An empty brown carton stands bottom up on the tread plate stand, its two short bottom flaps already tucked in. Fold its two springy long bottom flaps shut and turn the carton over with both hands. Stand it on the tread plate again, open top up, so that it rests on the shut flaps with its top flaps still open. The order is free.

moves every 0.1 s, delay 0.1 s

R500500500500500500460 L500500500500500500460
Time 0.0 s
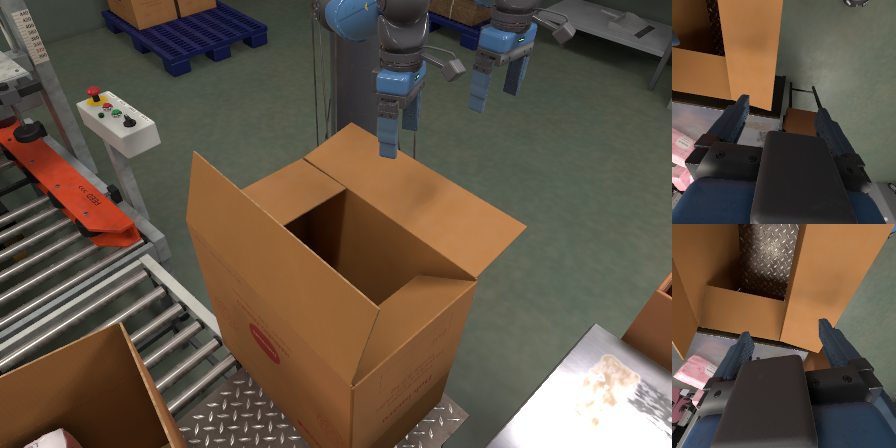C544 R531619426504599489545508589094e505590503 L576613450500600493576505565094e581583529

R496499497500499499460 L498500501499498501460
R490497493501496498460 L494501502497495502460
R482495487501493496500 L489502504495491503500
R475493483501491494460 L485502505494488504460
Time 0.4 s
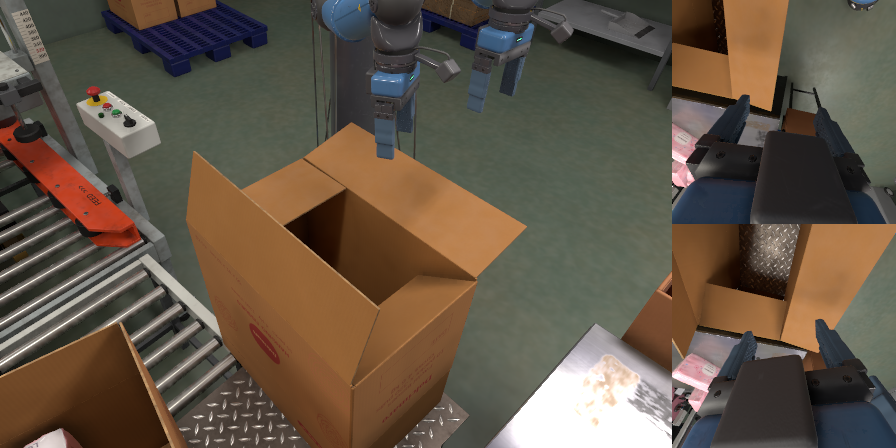C544 R528618424507599490541506591078e504589502 L574614451498600490572508569085e581585530

R469492481501490493460 L483502507493486506460
R466491481501490493460 L482502509493485507460
R466490482500490493460 L482501510493485507460
R466490484499490492472 L483499510494486508465
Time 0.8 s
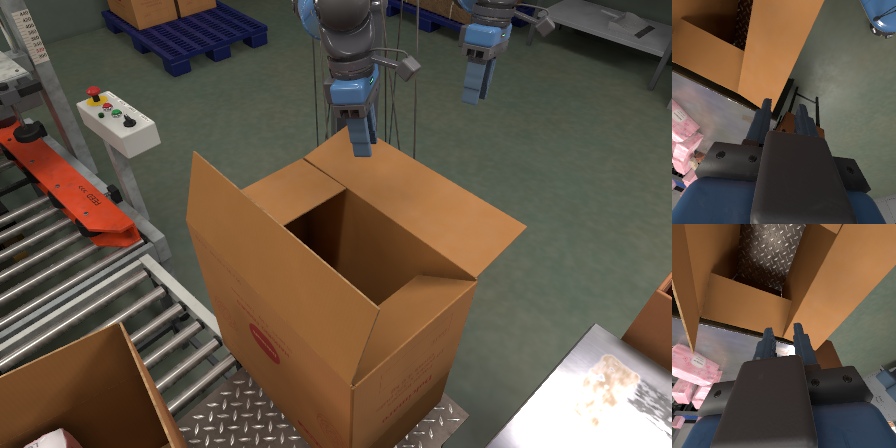C544 R514614416518598494527501596021e495584495 L566615454492597479554522581028e579592537

R464490485498490492500 L484498512494486509500
R463490487497490492500 L484497513494486509500
R462490489496491491500 L484496514495487510500
R461490491496491491500 L484494514495487510500
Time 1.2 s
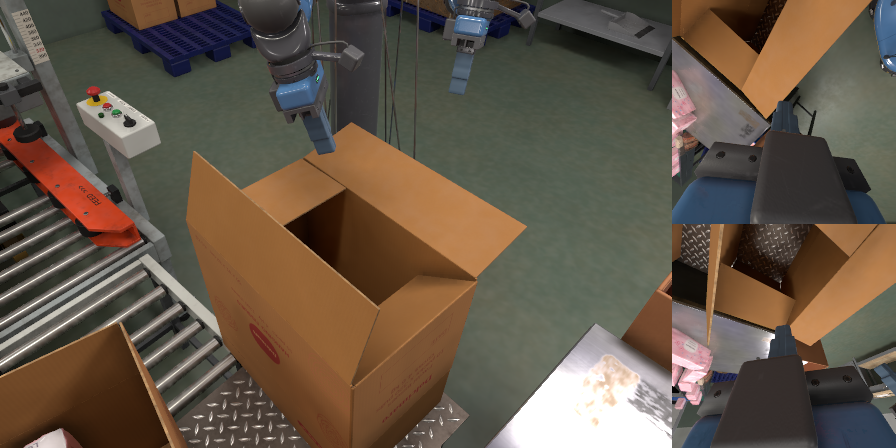C544 R498610409532595494512502599000e483577490 L559613460485593467532536588000e578600545

R460490493495492492500 L485493515495487511500
R460490494494493492500 L485492517495487512500
R460491496493493492500 L486491518496488512500
R460490498493493491500 L486490519497488512500
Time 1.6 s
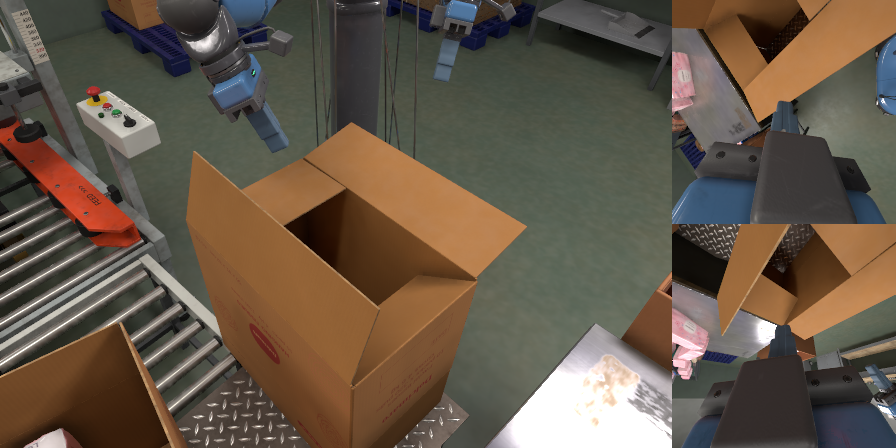C544 R480606406545589491500509600000e470572488 L552610467477587457507546589000e578606554

R459491501493493491500 L486489519497488513500
R458491501491494492500 L487488520497489514500
R458492503490495492500 L488486521498490514500
R459491505490496492500 L488485523498490514500
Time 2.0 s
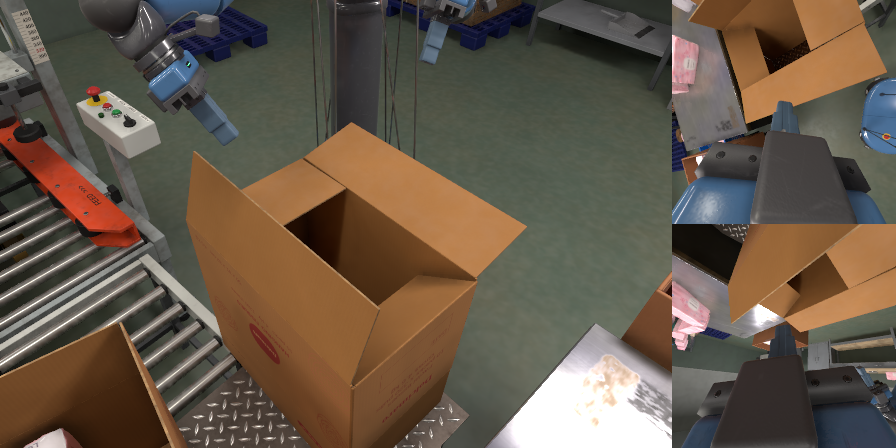C544 R462602406557581486493523597000e457567489 L547605475469579448481549585000e578611564

R458491507490496493500 L489485524498490515500
R458491508489497493500 L489484524499491515500
R459491509488498493500 L490483525500491515500
R459491510488498494500 L491483525500492515500
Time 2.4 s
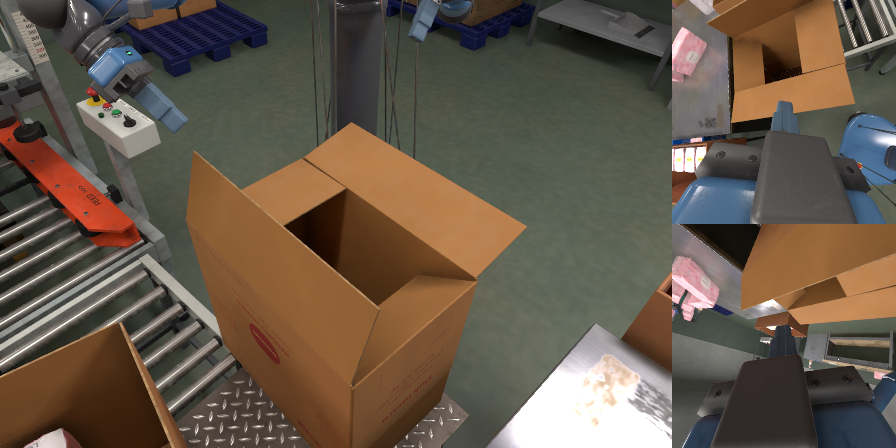C544 R445599409566572478491537592000e444563492 L542599485461571442461544581000e579614573

R465492509489499496500 L493485522500494513500
R474494508492500497500 L495488517500495510500
R485496505495500498500 L497493510500497507500
hold
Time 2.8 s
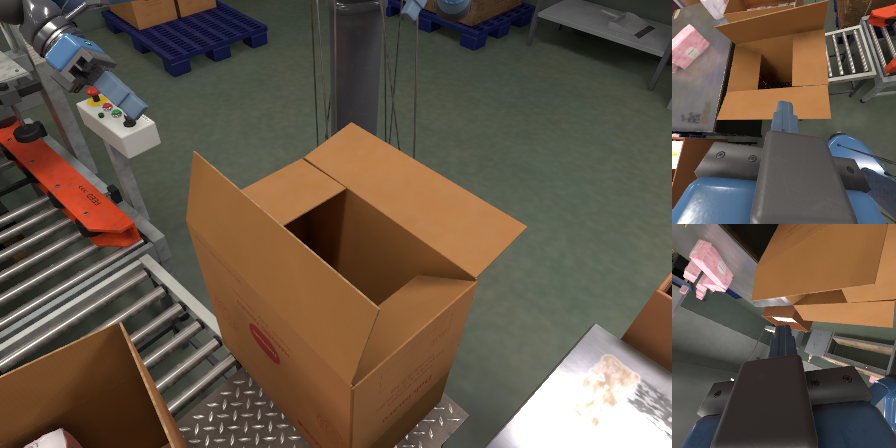C544 R429595414571562467493553585000e435560497 L539592495454562437444534575000e580617581

L501500500
hold
R500500500
R499501501 L500501500
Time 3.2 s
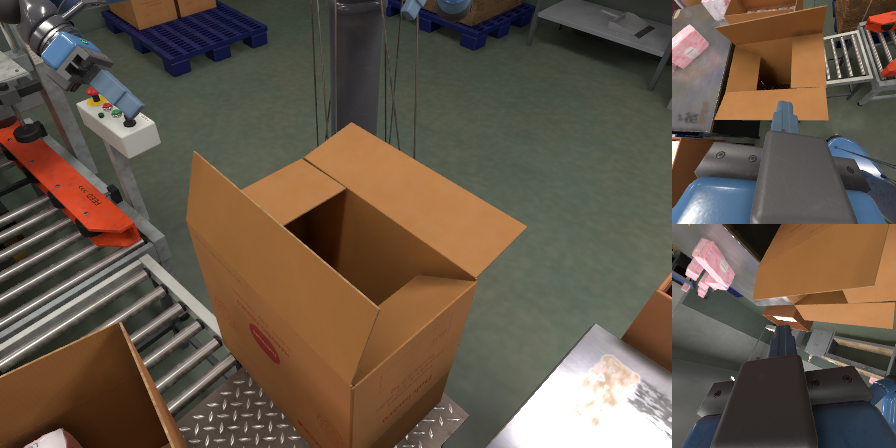C544 R429595413572562467493554584000e434560498 L539592495453562437443533575000e581617582

R499503501e500503500 L500504501e500504500
R500507501e500508500 L500508501e500509499
R501512500e500513500 L500511500e500513499
R501516499e500516500 L500515499e500516499
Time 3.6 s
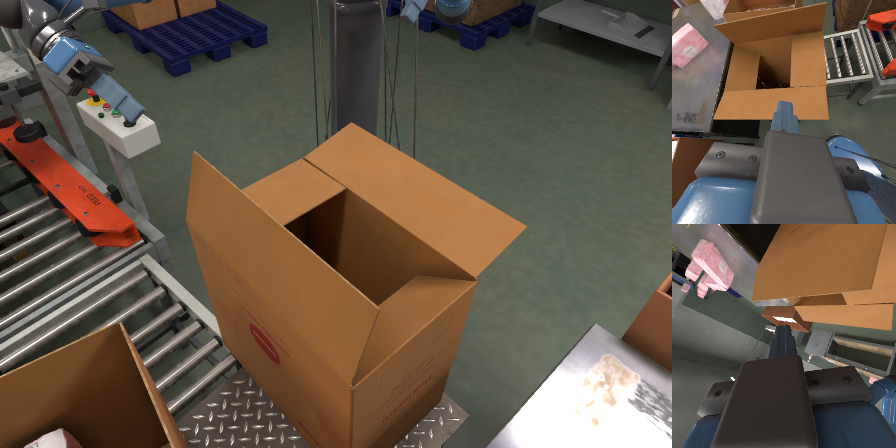C544 R428597414572562467493553584000e434561498 L539594495453562437443534575000e581619582

R500519499e500519500 L500519500e500519500
R500522500e500520500 L500522500e501521502
R500525501e500519500 L500525500e501521505
R500522501e500519500 L500523501e501520503
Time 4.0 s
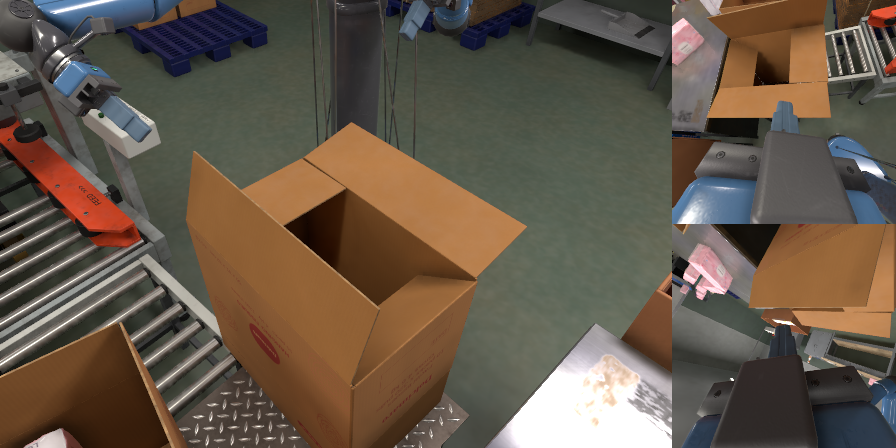C544 R429607414572562467493553584000e434569498 L539604495453562437443533575000e581627582

R500518500e500519500 L500519501e500520500
R500519500e500519500 L501519501e500520500
R500519500e500520500 L501519500e500520499
R500519500e500521500 L500519500e500520499
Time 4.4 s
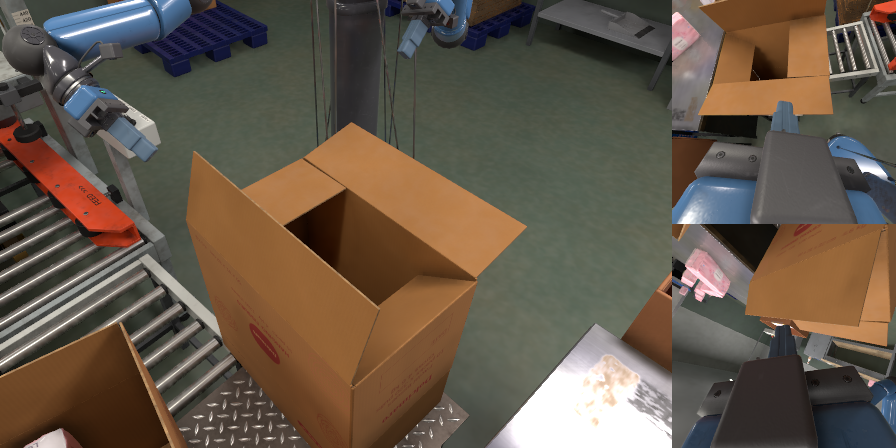C544 R429617414572562467493554584000e434578498 L539613495453562437443534575000e581636583

R500520500e500520500 L500520500e500520500
R500520501e500520500 L500519500e500520499
R500520501e500520500 L500520500e500520500
R500519500e500520500 L500519500e500520500
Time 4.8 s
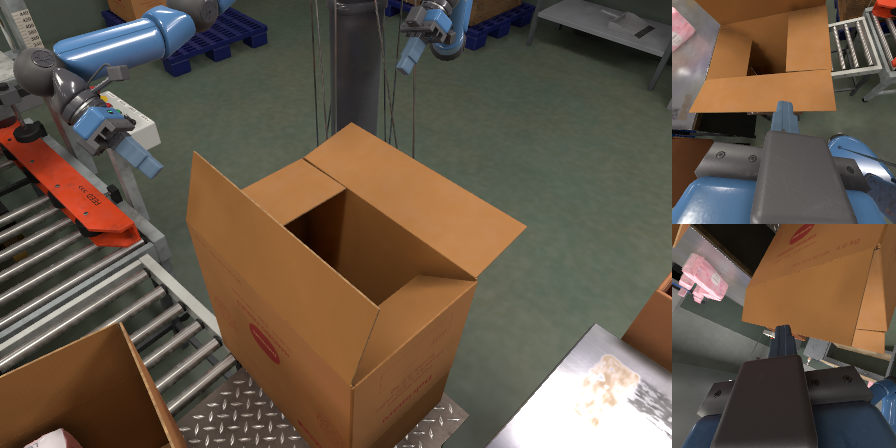C544 R429626414572562467493553584000e434587498 L539622495453562437443534575000e581645583

R500518500e500520500 L500519501e500520499
R500519500e500520500 L500520501e500520500
R500520500e500520500 L500520500e500520500
R500521500e500520500 L500520500e500520500
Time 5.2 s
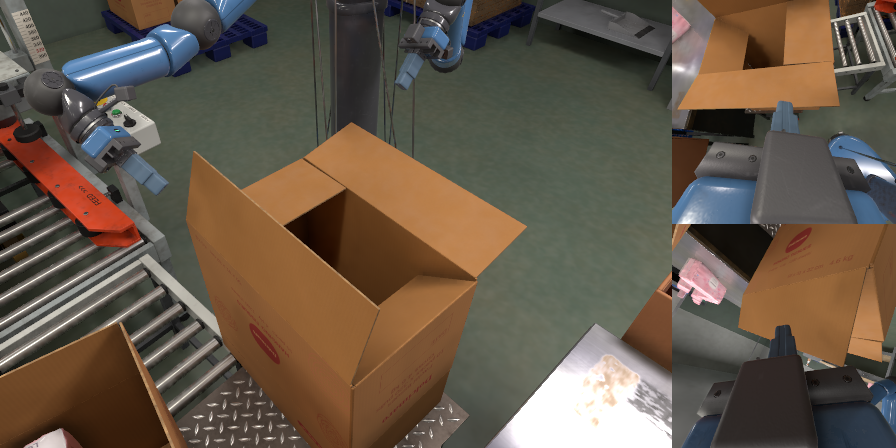C544 R428633414572562467493553584000e434596498 L539630495453562437443534575000e581654583

R500520500e500520500 L500520500e500520499
R500520500e500521500 L500520500e500520500
R501518500e500520500 L500519500e500520499
R501519501e500520500 L500519501e500520500
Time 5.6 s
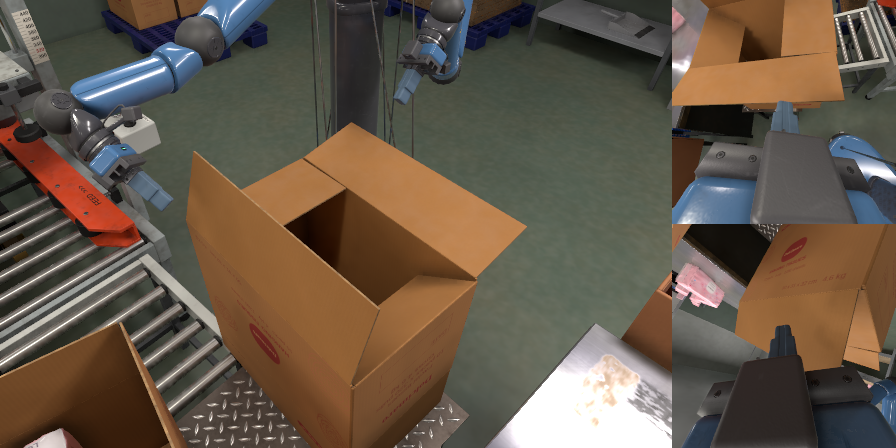C544 R428644414572562467493554584000e434605498 L539640495453562437443534575000e581663583

R500520501e500520500 L500520501e500520501
R500520500e500520500 L500520500e500520500
R500519500e500520500 L500520500e500520499
R500520500e500520500 L501520500e500520500
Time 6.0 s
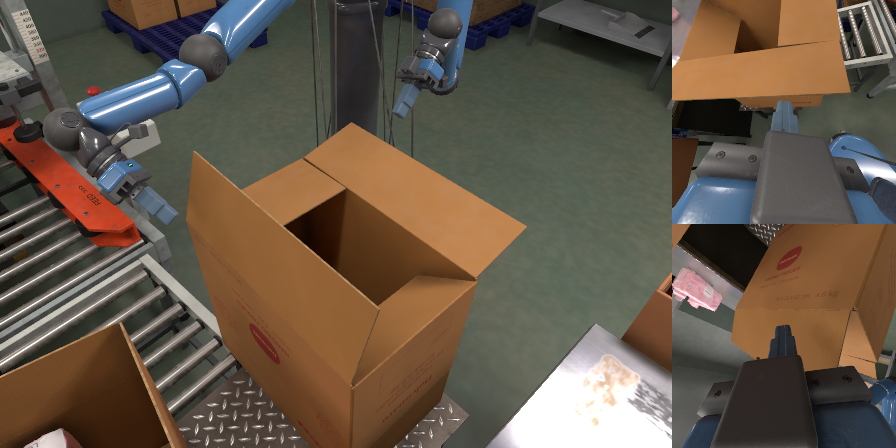C544 R429653414572562467493553584000e434614498 L539649495453562437443534575000e581672583

R500519500e500520500 L501519500e500520499
R500519500e500520500 L500519500e500520499
R500519501e500520500 L500519501e500520499
R500519501e500520500 L500519501e500520500
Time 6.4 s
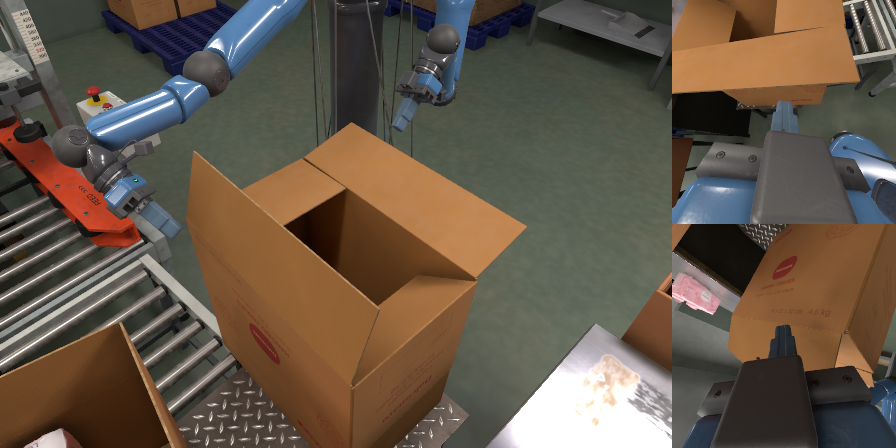C544 R429662414572562467493553584000e434623498 L539658495453562437443534575000e581681583

R500519500e500520500 L500519500e500520499
R500517500e500520500 L500517500e499520496
R500512500e500519500 L500513500e498517494
R500508500e500512500 L500508500e499511496
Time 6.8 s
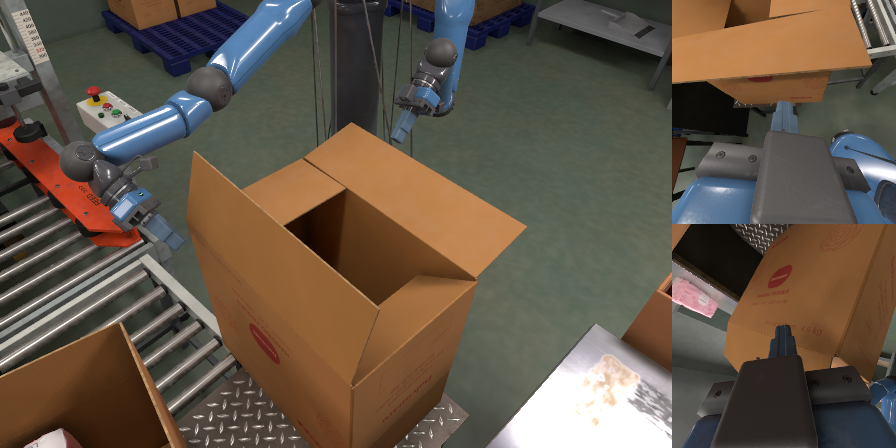C544 R429670414572562467493553584000e434632498 L539666495453562437443534575000e581690582

R500505500e500505500 L500504500e500505499
hold
R500500501 L500501501
hold
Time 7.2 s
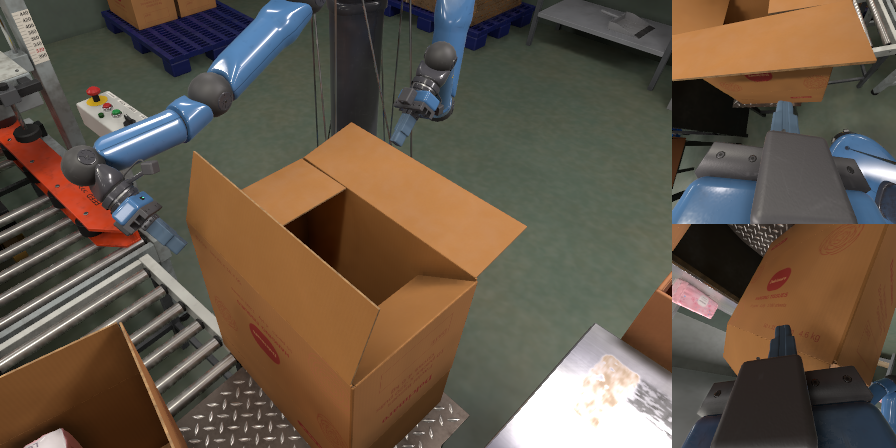C544 R428671414572562467493554584000e434635497 L539668495453562437443534575000e581693581

hold
hold
R505500499498499500500 L496506495501499501500
R510500499497498501500 L490511490502497503500
R514501499496497501500 L484515484504495504500
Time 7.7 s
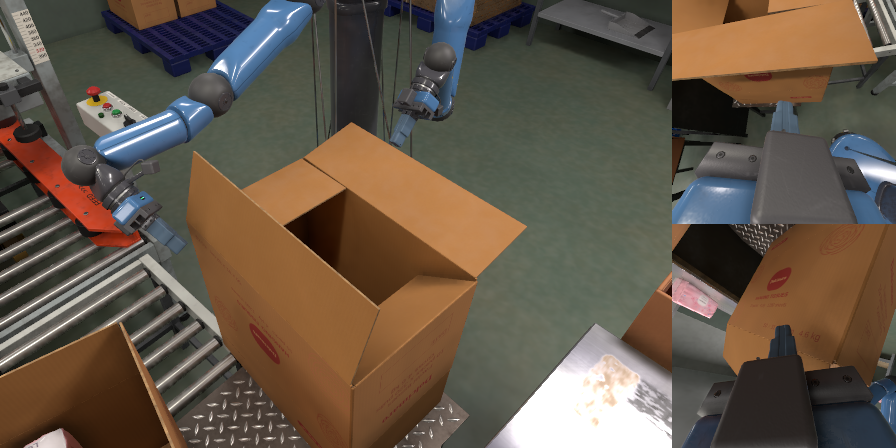C544 R429671413572561467492555583000e434636498 L538669494453562437442533575000e581693581

R518501499495497501500 L481515480505494505500
R518501500494497501500 L481503479505494506500
R516501501495498501500 L483488481505494506500
R510500501497499500500 L487474487504495505500
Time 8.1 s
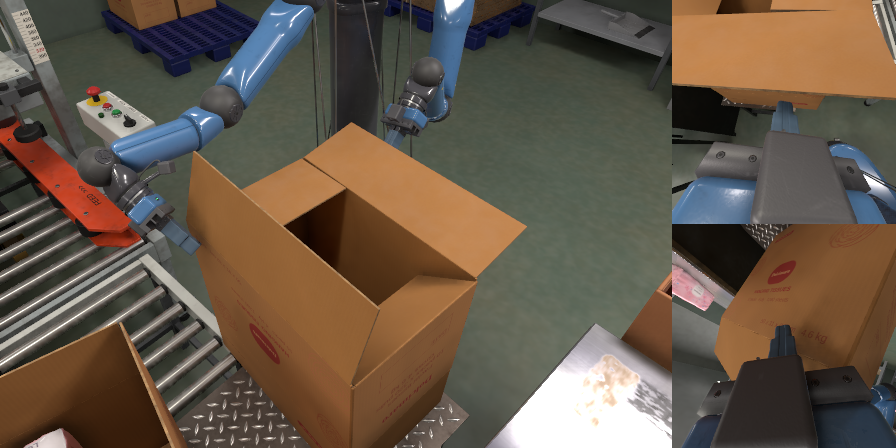C544 R436671413572560465488560579000e439645499 L530673486454563437434523572000e578692577

L490465491503496504500
R501500500499501499500 L489460490503497503500
L486459487503497503500
R500500500500501499500 L482461484504496505500
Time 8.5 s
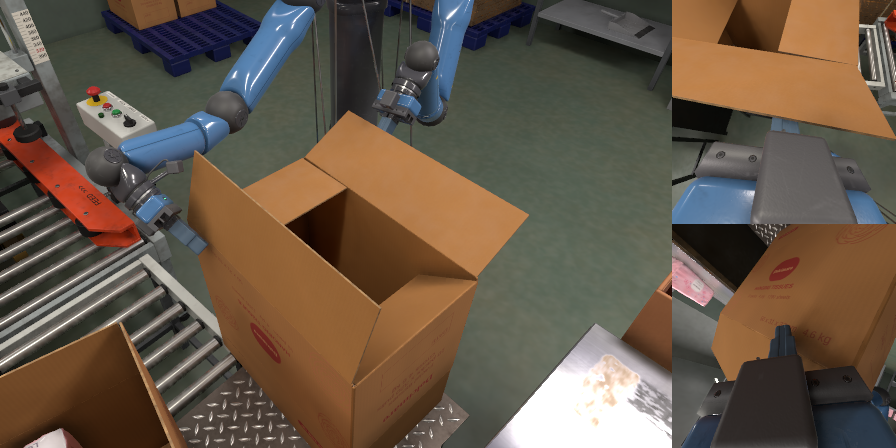C544 R439672413572559464488563577000e440649500 L525659481454563438428514568000e571685562

R500499500500502498500 L478463481505495506500
R500500501500502498500 L474469477506494506500
R500500501501501498500 L470476474506493506500
R500500501501502499500 L467485471506493507500
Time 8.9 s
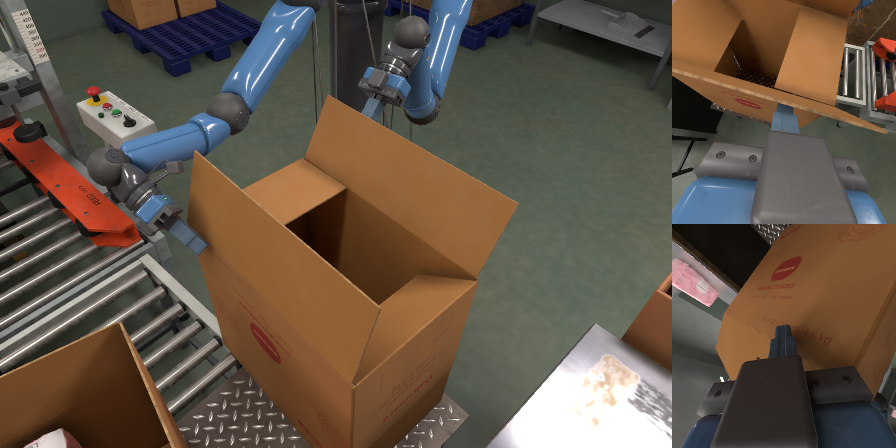C544 R439672413572557462491563577000e440650501 L515644472453565440423503563000e561673547

R500500501500502499500 L465493470506493508500
R501499501500501498500 L466502469506492508500
R501497500500501499500 L467510470506492507500
R501487501498500500500 L469518473506492507500
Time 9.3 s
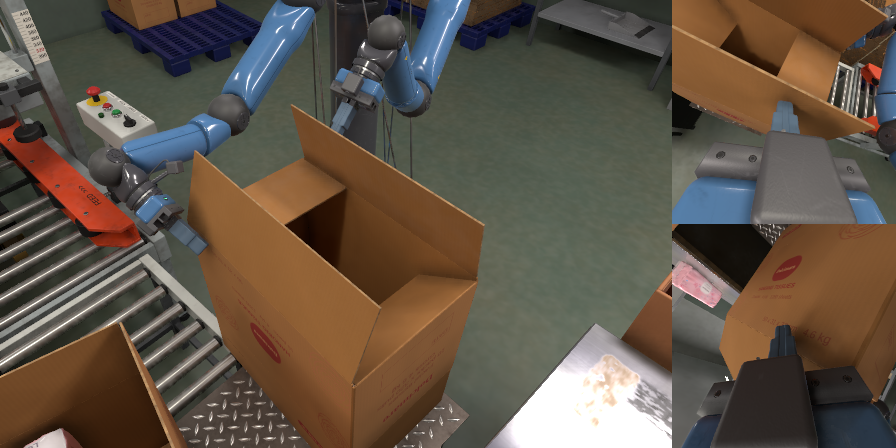C544 R439672413573556460494563578000e440651502 L500640459453566441416488553000e553662539

R502475502495498501500 L473525476506492508500
R507464507492496503500 L478529481506492508500
R513458512489494504500 L483530485506492508500
R519459517488492505500 L488529490507492508500
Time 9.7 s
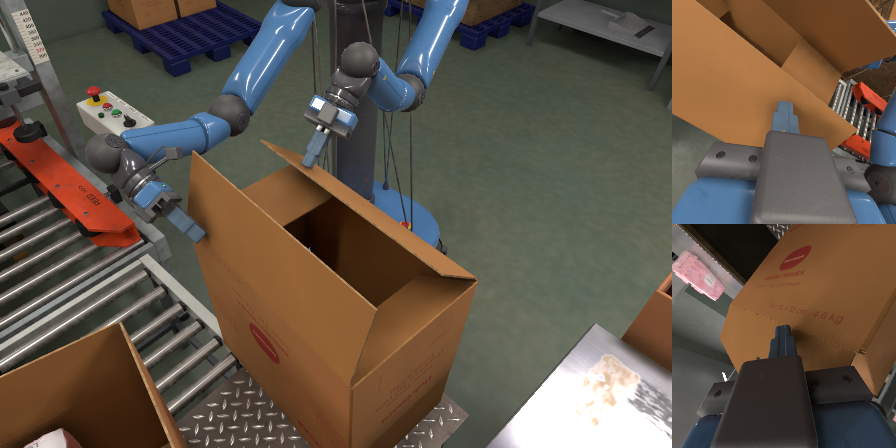C544 R440662414572555458491568573000e441652503 L487650448453567442412474541000e548658538

R523465520488492506500 L492526493508491508500
R528480525489493505500 L494522496508491509500
R532497528491494503500 L496518498508491509500
R529515526495497501500 L498511499508491508500
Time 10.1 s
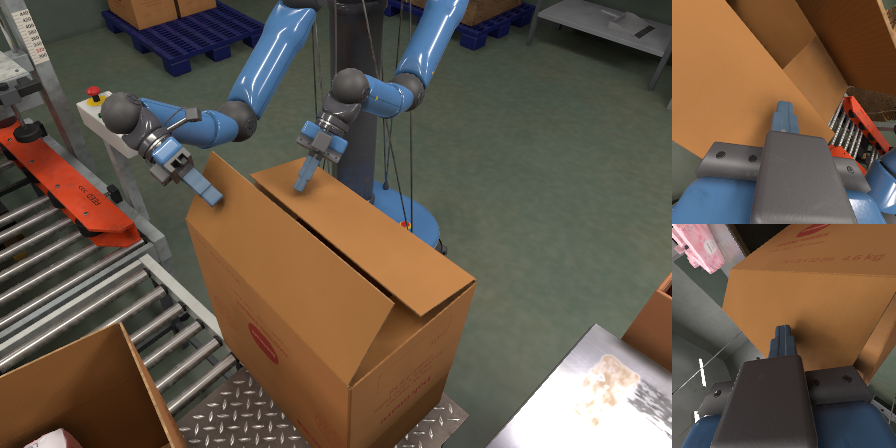C544 R450647423572554456477578558000e445659506 L483661444453567443412459525000e548658538

R523527521499501499500 L499504500507491507500
R517531515502503497500 L500501500507492507500
R510529509503503496500 L500501500506493506500
R505522505503502497500 L500500499504495504500
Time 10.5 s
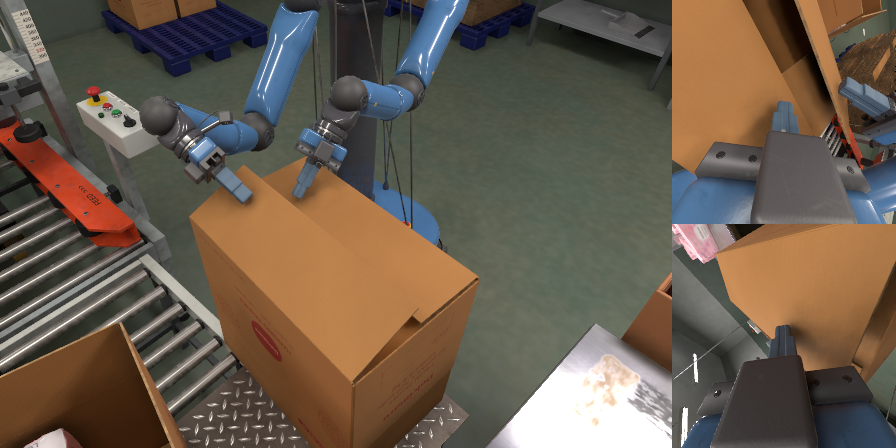C544 R461657433572552454478580555000e453673515 L483664444452569445415447508000e548658538

R503515502503502498500 L499500499503497503500
R501507501 L500500500
R500503501501500499500 L500501500
R500501500 L500501500
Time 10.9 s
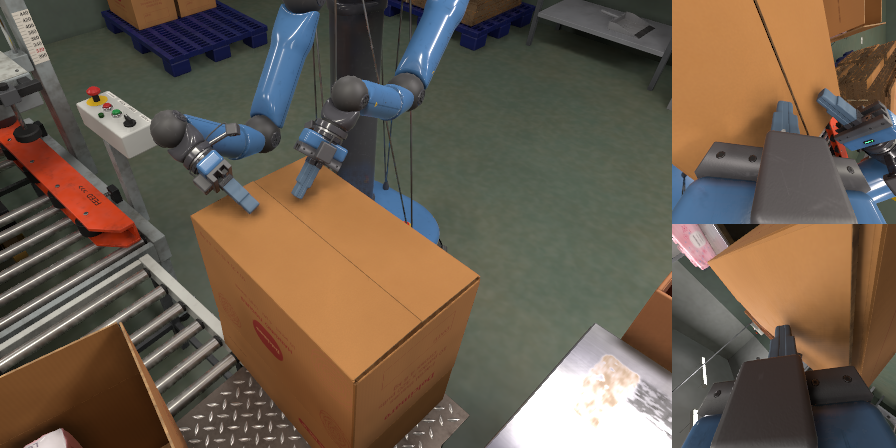C544 R462664434572551453482579558000e455676519 L483664444452569446418443500000e548657538

R500500500
R500498500 L500499500500499500500
R498492499497498500500 L502492501500499503500
R496484497493496501500 L504483503499498508500
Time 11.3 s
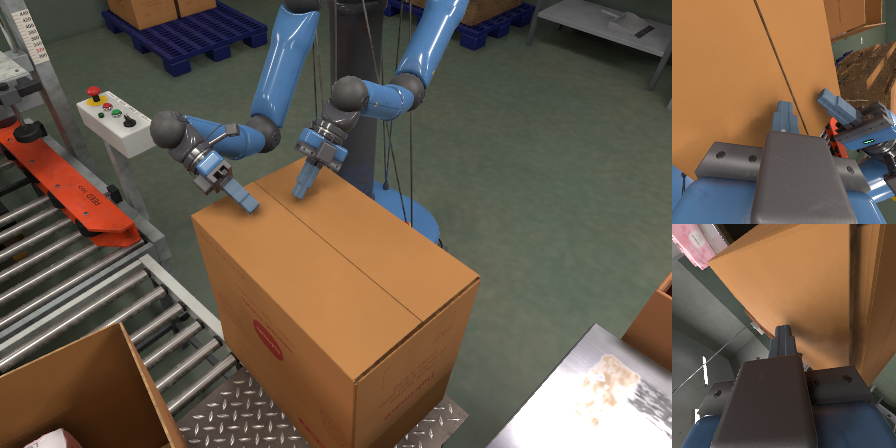C544 R462664434573550453483579559000e455676519 L483664444452569446418443500000e548658538

R493476494489494501500 L507475506499497512500
R491469492487492500500 L509469507499497516500
R488467492486492500500 L511468508499498518500
R487467491486493499540 L512468509500498518540
